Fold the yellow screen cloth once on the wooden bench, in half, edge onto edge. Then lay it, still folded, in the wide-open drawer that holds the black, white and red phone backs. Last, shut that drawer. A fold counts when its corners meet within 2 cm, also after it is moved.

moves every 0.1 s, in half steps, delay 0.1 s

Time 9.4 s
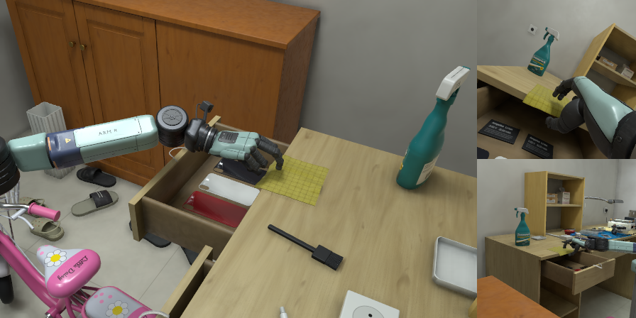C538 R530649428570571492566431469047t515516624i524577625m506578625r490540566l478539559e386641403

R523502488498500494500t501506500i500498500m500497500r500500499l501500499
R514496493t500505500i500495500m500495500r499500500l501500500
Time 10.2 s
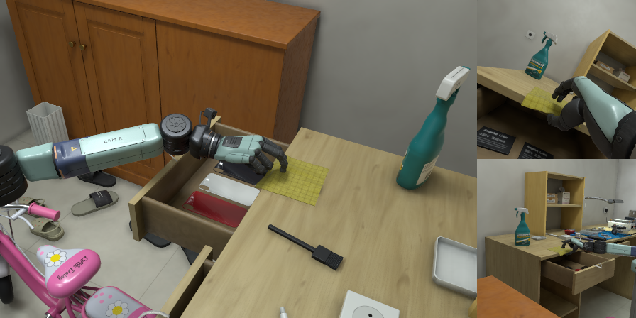C538 R533648427573568491563429470033t515524624i524572625m506571625r490540565l479539558e387641403

R494496502t500503500i500495500m500496500r500500501l500500501
R494496502t500504500i500495500m500495500
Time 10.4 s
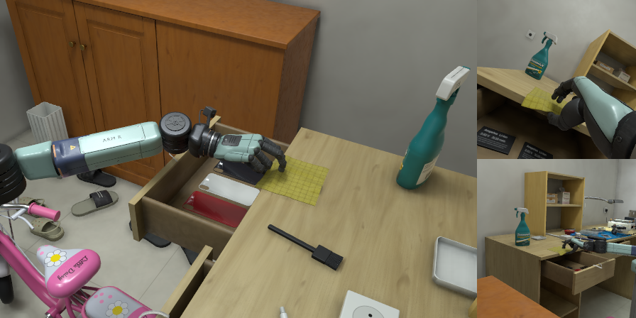C538 R532647427572568491564429470028t515526624i524569625m506568625r490540566l479539560e387641403

R494498502i500495500m500495500
R494498502t500503500i500495500m500495500
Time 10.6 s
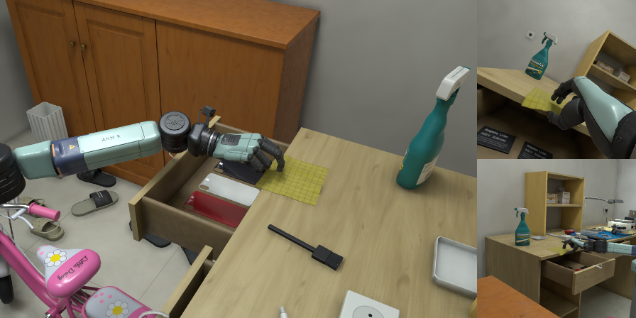C538 R532647427572568491564429470024t515527624i524566625m506566625r490540566l479539560e387641403

R494500502t500504500i500495500m500496500
R494502502i500495500m500495500
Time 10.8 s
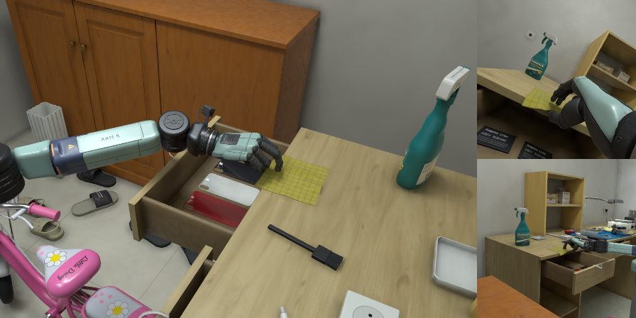C538 R531647427572568491564429470018t515529624i524563625m506563625r490540566l479539560e387641403

R494502504t500504500i500495500m500496500
R494502504t500504500i500495500m500495500
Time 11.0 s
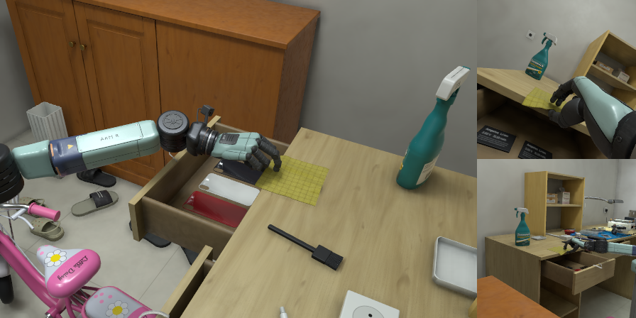C538 R531647427572568491564429470013t515532624i524560625m506560625r490540566l479539560e386641403

R494502504t500504500i500495500m500495500
R494502502t500504500i500494500m500495500
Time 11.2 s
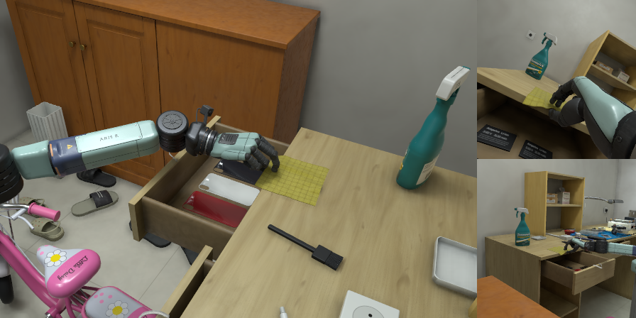C538 R531647428572568491564429470008t515534624i524557626m506557625r490540566l479539560e386641403

Rt500504500i500494500m500495500
Rt499504500i500494499m500495500
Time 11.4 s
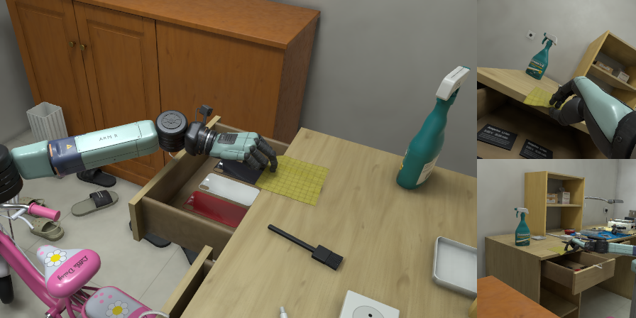C538 R530647428572568491564429470003t516536624i524554626m506554625r490540566l479539560e386641403

R498500500t499504500i500494499m500495500
Rt500505500m500495500
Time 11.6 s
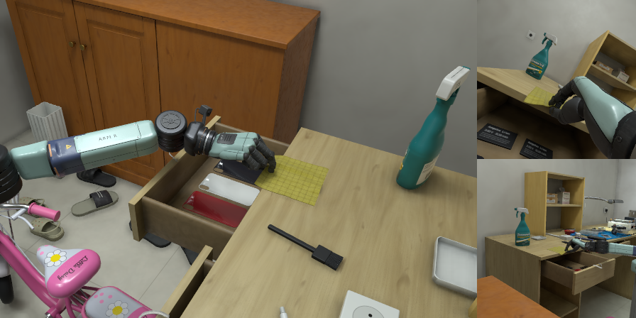C538 R530647428572568491564429470000t515538625i524551626m506552626r490540566l479539560e385641403

Rt500507500
Rt500506499m500497498
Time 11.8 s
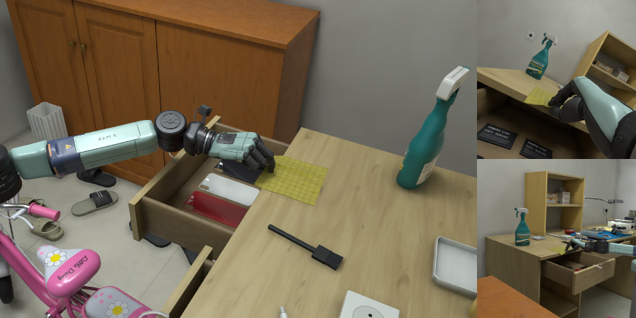C538 R530647428572568491564429470000t515537626i525548625m507550627r490540566l479539560e385641403

Rt501510497i498496499m499494497r500500499l500500499
Rt501512495i498495498m499492496r500500497l501500497
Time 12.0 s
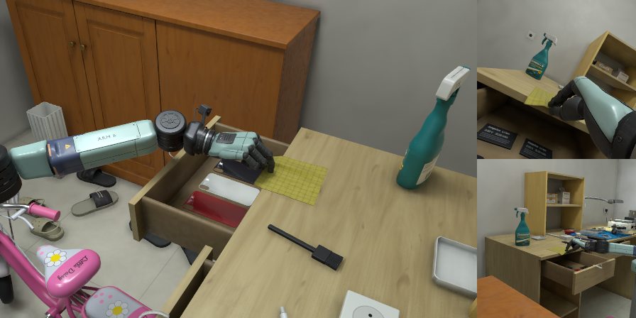C538 R530647428572568491564429470000t515538626i525548625m507551627r490540566l478539559e385641403

Rt501512496
Rm499493497r500500497l501501497
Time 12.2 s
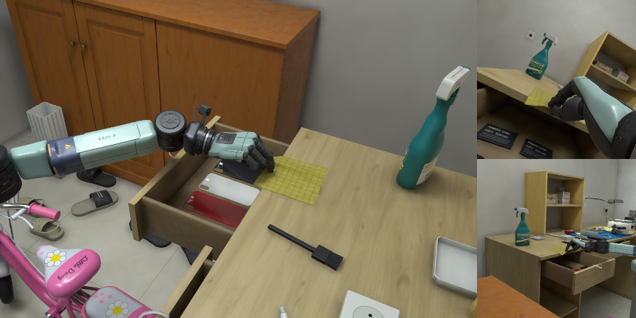C538 R530647428572568491564429470000t514538626i524548625m507550627r490540565l478539558e385641403

Rr500500497l501500498
R502500500502500502500l500500498
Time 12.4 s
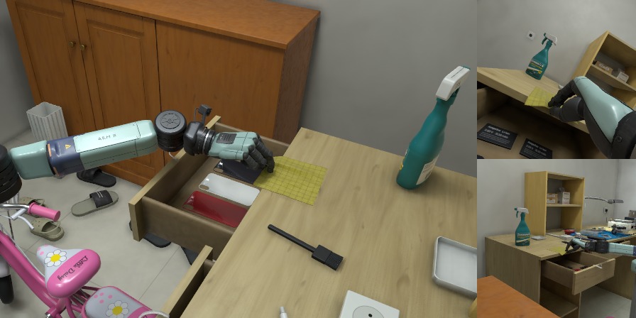C538 R530647428572568491564429470000t514538625i525548625m507550627r490540563l479539556e385641403

R504492498505500508500r500500497l500500498
R508482497507500516500l500501498e512446503
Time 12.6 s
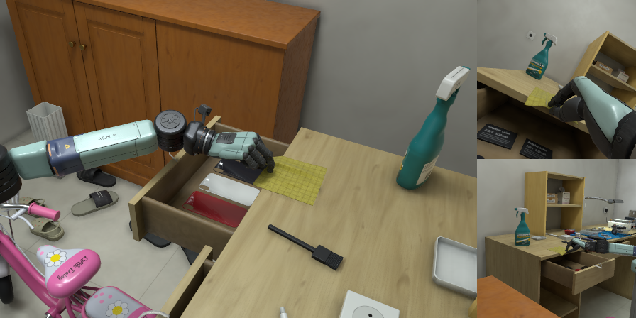C538 R530647428572569491564429470000t514538625i525548625m506550627r490540561l479539555e385640403

R518468493512500527500t501511497i498496499r500501498
R527458488517500537500l500501499
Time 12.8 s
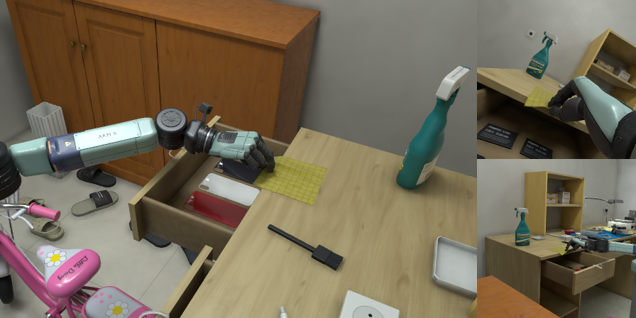C538 R530647428570571492566431469000t514538625i525548625m506549627r490540560l479540554e386638403

R543454479521500543500r500502499
R554456474521500547500
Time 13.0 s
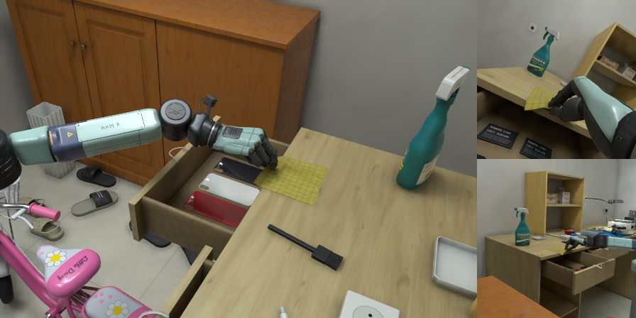C538 R532643427561579496573442465000t514538626i524547625m506549627r490541559l479541553e391622403

R562464472521500547500t502512497
R566474469521498547500t502513496i499496498
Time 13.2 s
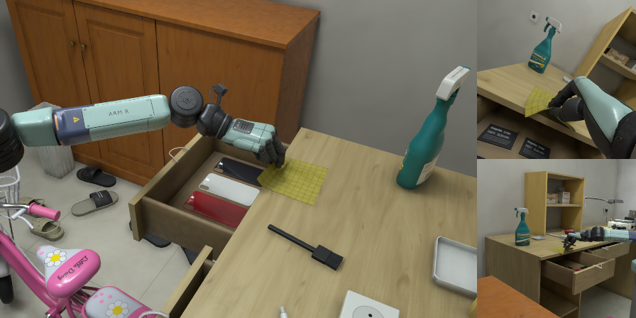C538 R536640425551586501580454462000t514538626i524547625m506549627r490542558l478541553e399610400

R566484469523498547500r499501499
R564494472523498547500l500500499
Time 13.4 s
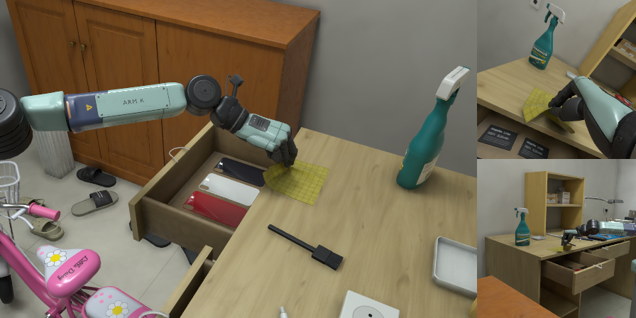C538 R540639423542591505584463460000t514538626i524547625m506549627r490542558l478541553e403605398

R558502474523500547500
R555510476521500547500
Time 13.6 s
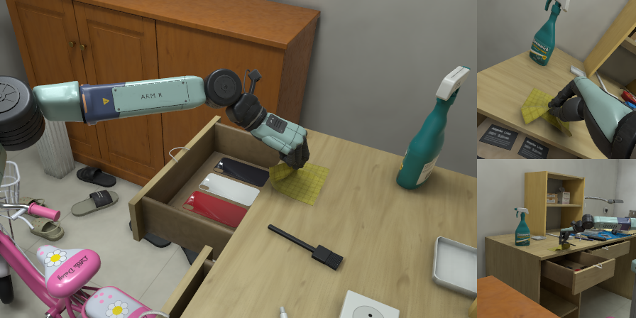C538 R546638421527596512589481458000t514538626i524546624m506549627r490543558l478541552e418595392

R549516477521500547500
R545522479521500547500
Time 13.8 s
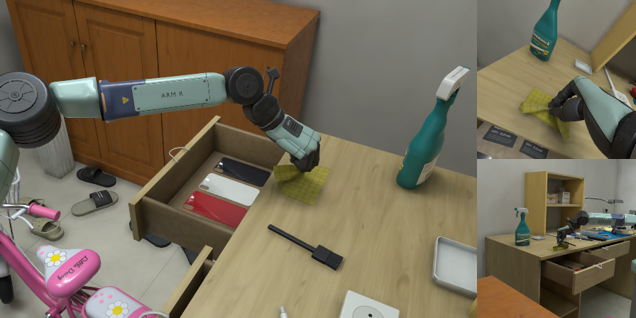C538 R548639419517597517590491457000t514538626i524546624m506549627r490543557l478541552e422594389

R537526481523500547500
R529528486523500545500
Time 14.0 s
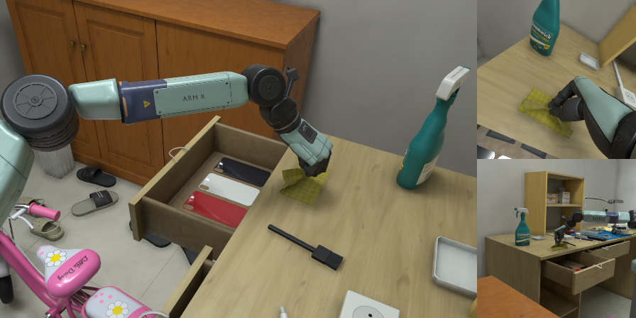C538 R552641418502597523590509457000t514538626i524546624m506549627r489543557l478541552e437592382

R519526489521500539500
R514522493516498531500
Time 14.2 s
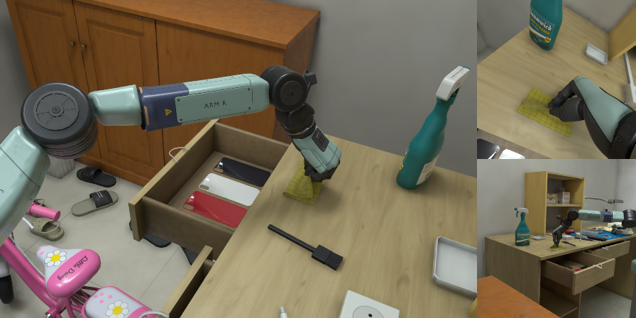C538 R554643417492596528589519458000t514538626i524546624m506549627r489543557l478541552e442593379

R508514495509498519500
hold
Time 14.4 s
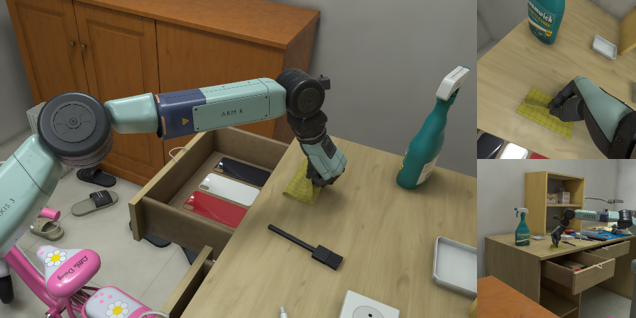C538 R555645416482592534586532460000t514538626i524546624m506549627r489543557l478541552e450594374

hold
hold
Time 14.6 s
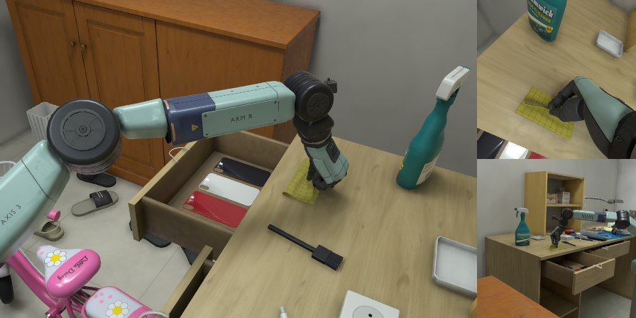C538 R555645416479591535585534461000t514538626i524546624m506549627r489543557l478541552e451595373

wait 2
R504500498
R510500495t502512496
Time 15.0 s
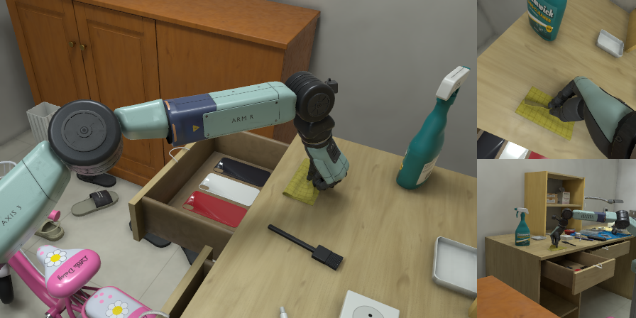C538 R555645416479591535585535461000t514538626i524546624m506549627r489543557l478541552e451595373

R512498495t501509497i499500500m500498497r500499501l501500502
R510498495t501505498i500505501m500502498r500500502l501498503
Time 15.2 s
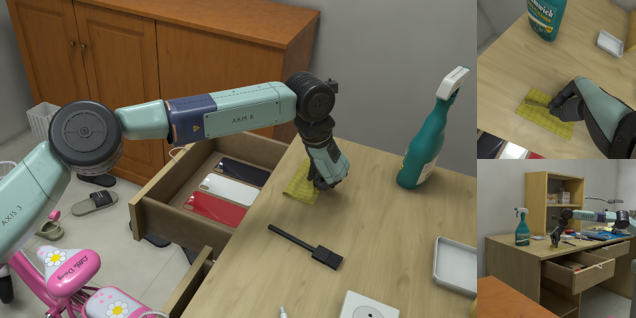C538 R556645416479591535585534461000t514538626i524546624m506549627r489543557l478541552e452595373

R508496497t501497499i500509501m500511499r500499505l500499504
R508494497t501500499i501510501m500506499l500499503
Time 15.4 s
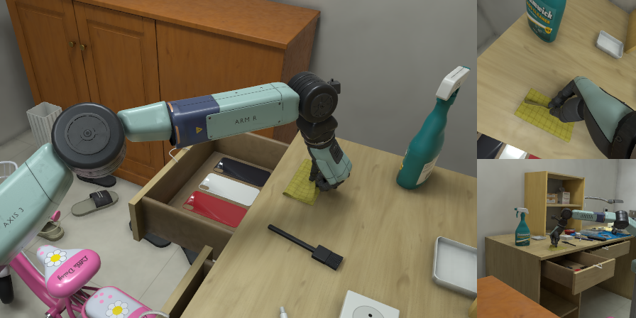C538 R557645416479591535585534461000t514538625i524547625m507550626r490542559l479540554e453596372

R510488495t501492499i500516499m500511500
R510480495t500496500i500509500m500504500r500500502l501500502
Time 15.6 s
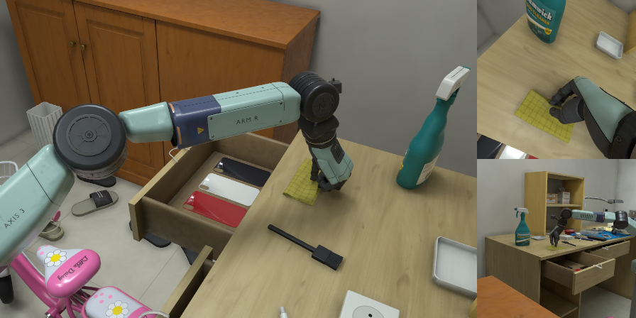C538 R557645415479591535585534461003t515537624i524553625m506557625r490542562l478540556e453596372

R510472493t500493500i500508500m500507500r500500502
R510470493500496498500r500500502
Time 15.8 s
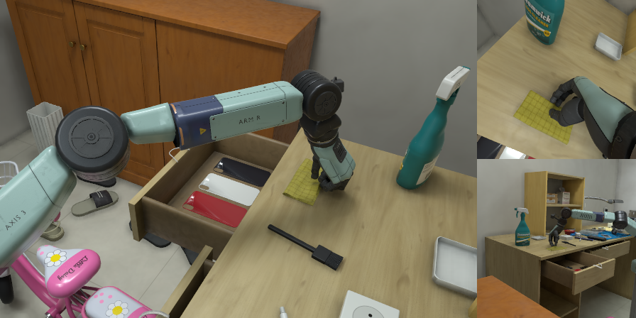C538 R558643415479591535585534461014t515533624i524562625m507561625r490541563l478539557e455596370

R508476493500482496500i500502500l500500502e504496494
R506484496499466492500t500497500i500502500m500502500r500499501
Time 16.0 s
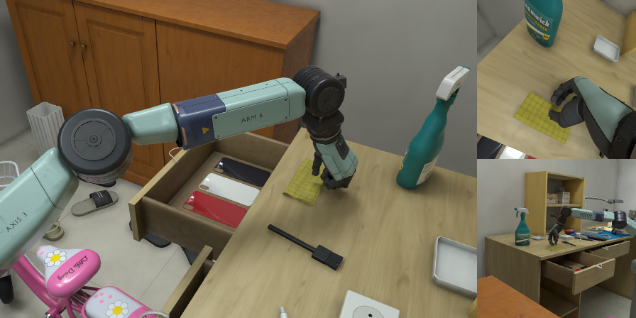C538 R559641414479591535585534461018t515530624i524564625m507564625r490541564l479539558e456596370

R502492498499446486500r500499501
R502494500499432480500t500498500i500502500m500502500
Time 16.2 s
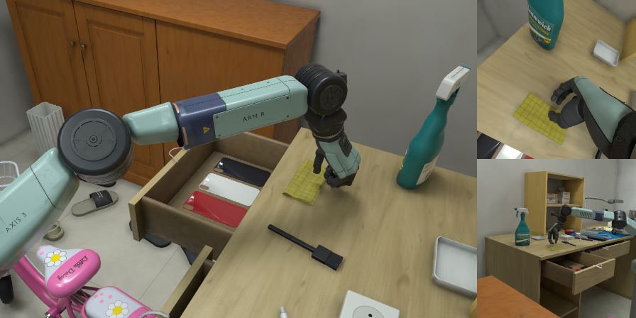C538 R559639414478592532590532470021t515529624i524565625m507565625r490541565l478539559e455595369

R500494500498422478500r500499501
R500492498498418476500t500498500i500501500m500502500
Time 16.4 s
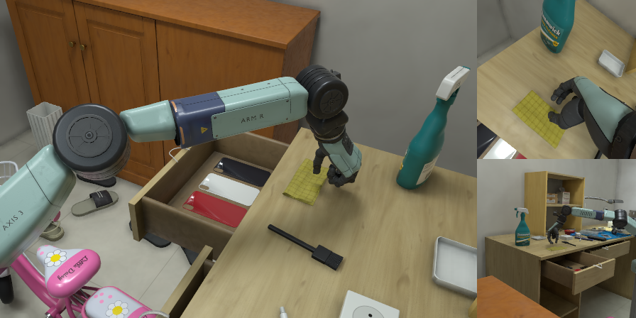C538 R559639414477593529594529483023t515528624i524566625m507566625r490541565l478539559e454593369

R500492498496416476500
R498492498498416476500t500498500i500502500
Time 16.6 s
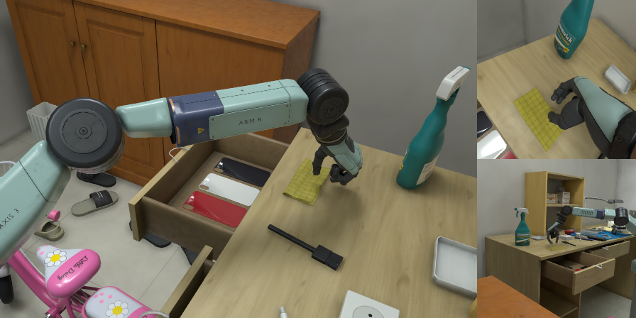C538 R559638413477595522597521510025t515527624i524567625m507567625r490540566l478539560e453588367

R498494498496416476500m500501500
R498494496498416476500t500498500m500502500
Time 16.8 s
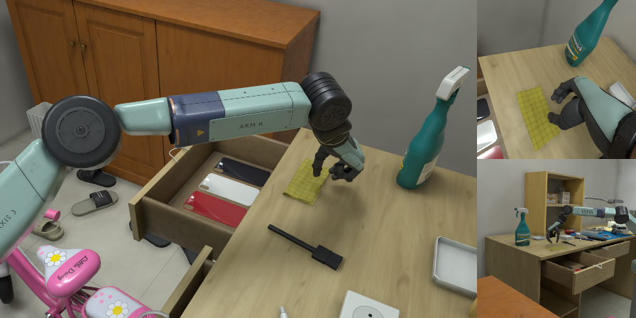C538 R559638413479596517595516527026t515526624i524567625m507568625r490540566l478539560e453587366

R498494496498414476500i500501500e526492464
R498494496498416476500i500501500
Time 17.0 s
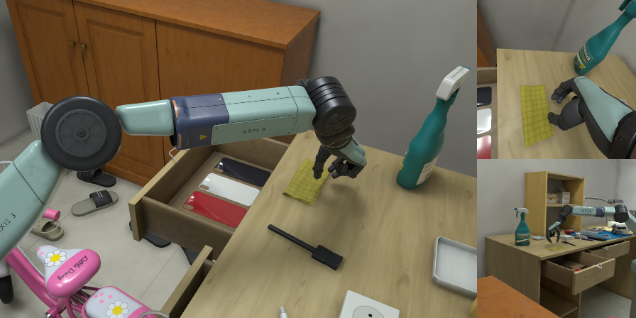C538 R559638413482598512587511548028t514525624i524569625m507568625r490540566l478539560e455585363

R498494496498420478500t501499500
R498494496499428480500i500501500m500501500
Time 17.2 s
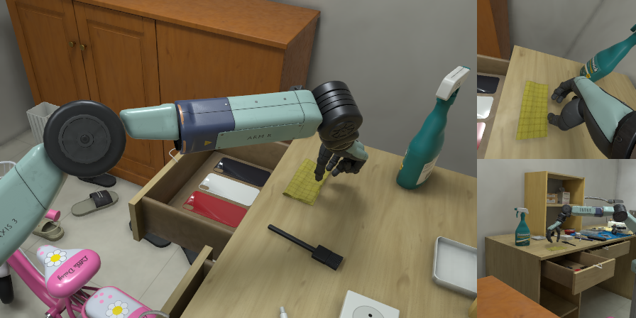C538 R559637412487599506570505571030t514524624i524569625m507570625r490540566l478539560e458585358

R498496496499442484500
R498498498499456488500t500499500
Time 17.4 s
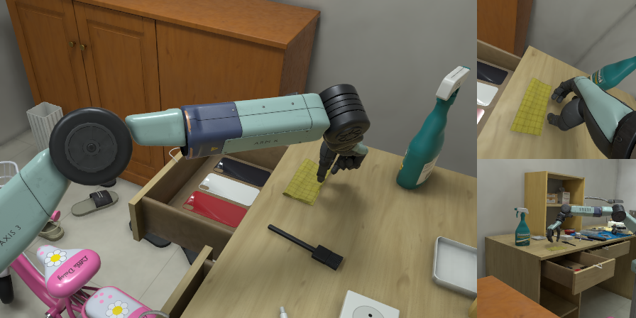C538 R559637412490599504558502581030t515524624i524570625m507570625r490540566l478539560e460586357

hold
R500500498500488498500
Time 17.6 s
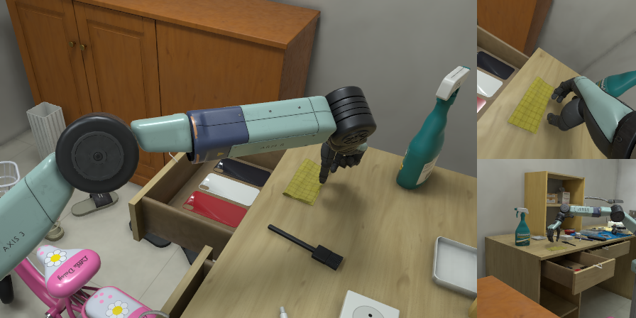C538 R559636412494600503546500589031t515524624i524570625m507570625r490540566l478539560e462587355

hold
hold
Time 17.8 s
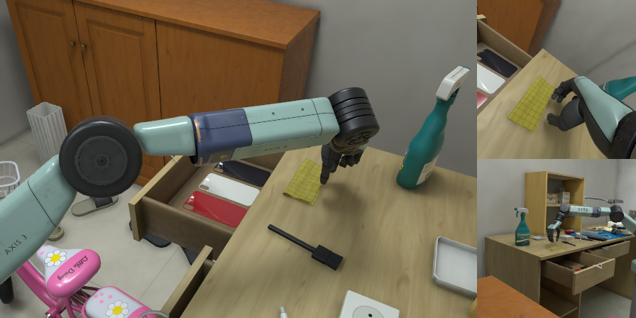C538 R559636411495600502542500591032t515523624i524570625m507570625r490540566l478539560e463587354

R500500500500500500500
hold
R494504498
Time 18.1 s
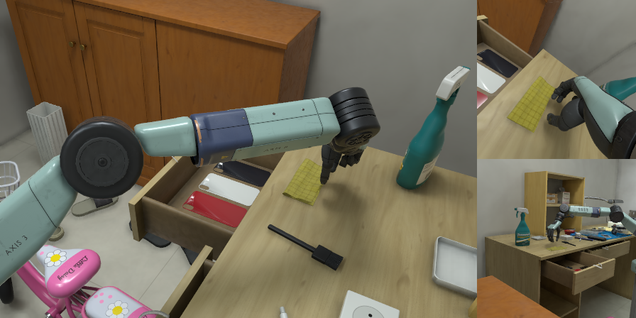C538 R559636411495600502541500591032t515523624i524570625m507570625r490540566l478539560e463587354

R482510495500502500500
R463520492500504500500
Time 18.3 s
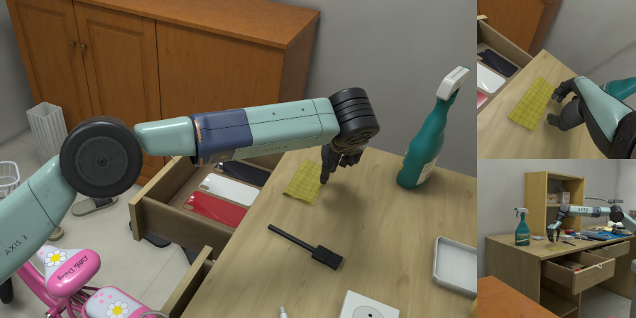C538 R559637411495600502541500591032t515523624i524570625m507570625r490540566l478539560e463587354

R445530490500508500500
R443536488500508500500
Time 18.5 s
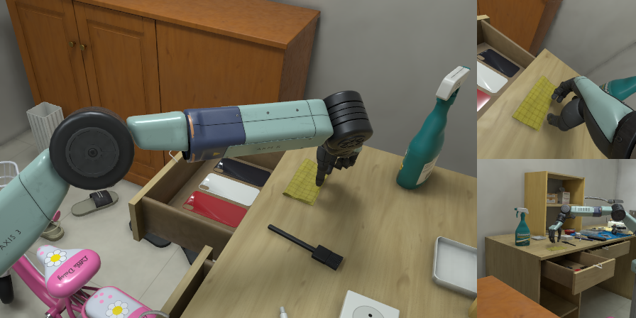C538 R555639410495600502543500590032t515523624i524570625m507570625r490540566l478539560e457582356

R453538491
R472536494
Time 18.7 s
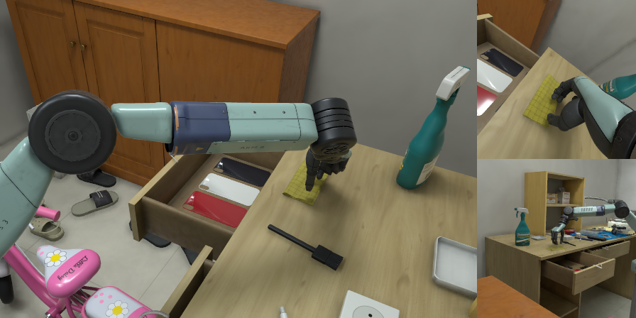C538 R551641410495600503545500590032t515523624i524570625m507570625r490540566l478539560e455579356

R486534497
R494526498
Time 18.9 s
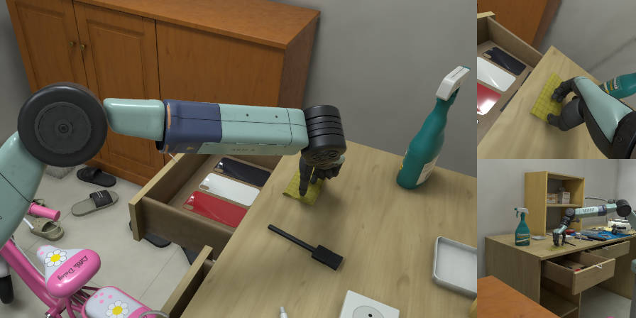C538 R549645409495600503545500589032t515523624i524570625m507570625r490540566l478539560e451576356

hold
R500508500
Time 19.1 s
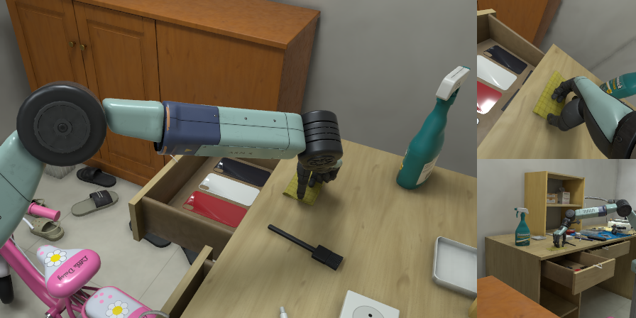C538 R548646409495600503545500589032t515523624i524570625m507570625r490540566l478539560e451576356

hold
Rt500502500i499499500m500499500
R500504500500502500500t501508499i499496499m500497499r500501498l501500498
Rt501513498i499494499m499494499r500500497
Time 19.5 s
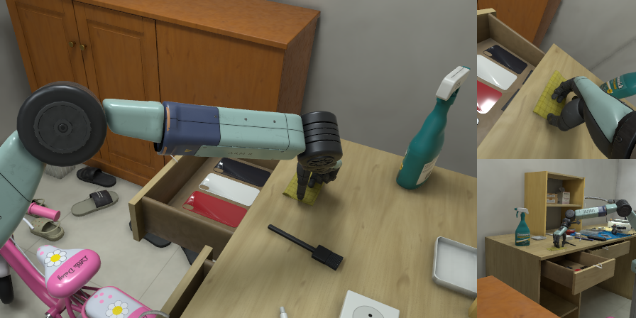C538 R548646409495600502545500589029t515525624i523569625m507570625r490540566l478539559e451576357

Rt501513497i500494499m499494499l501500497
R500504500500500500500t501510497i500495499m500495499r500500497
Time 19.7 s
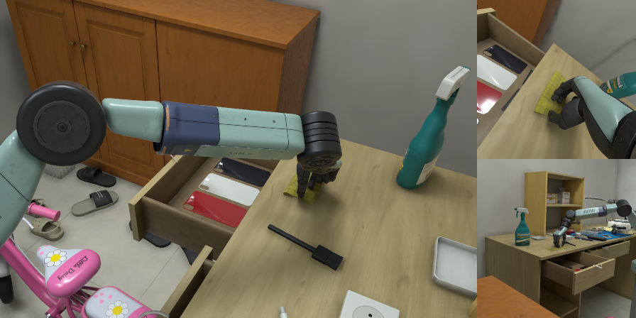C538 R548647409495600502546500589019t516532623i523565624m506566624r490540564l479539558e451576357

Rt500505499i500496500m500497500r500500497l501500498
Rm500497500r500500497l501500498
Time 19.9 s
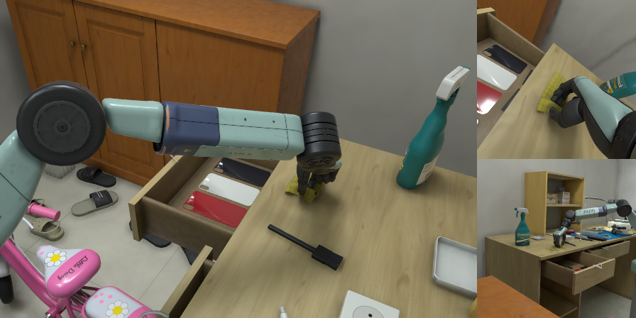C538 R548647409495600503546500589010t516538621i523563624m506563623r490540562l479539556e451576357

Rt500503500i500497500m500497500r500500497l500500498
Rt500504499i500496499m500496499l500500498
